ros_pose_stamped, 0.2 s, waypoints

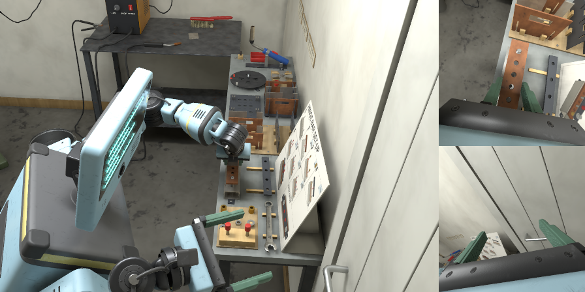R 413 -341 1260, 99 8 -7, 5 -96 -29, 110. L 620 269 906, 18 44 -88, 92 -38 0, 40. Base. Camera 212 -747 1827, 26 75 -61, 95 -32 1
right_pose: {position: {x: 0.4130, y: -0.3415, z: 1.2599}, orientation: {x: -0.727, y: 0.078, z: -0.670, w: 0.125}}
right_gripper: {position: 0.1100}
left_pose: {position: {x: 0.6201, y: 0.2692, z: 0.9062}, orientation: {x: -0.805, y: -0.539, z: -0.206, w: 0.138}}
left_gripper: {position: 0.0397}
base: {forward: 0.0000, left: 0.0000, turn_left: 0.000}

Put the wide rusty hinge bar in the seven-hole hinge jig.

right_pose: {position: {x: 0.4128, y: -0.3416, z: 1.2599}, orientation: {x: -0.727, y: 0.078, z: -0.671, w: 0.125}}
left_pose: {position: {x: 0.6201, y: 0.2692, z: 0.9021}, orientation: {x: -0.805, y: -0.539, z: -0.206, w: 0.135}}
left_gripper: {position: 0.0297}
base: {forward: -0.0003, left: -0.0001, turn_left: 0.000}
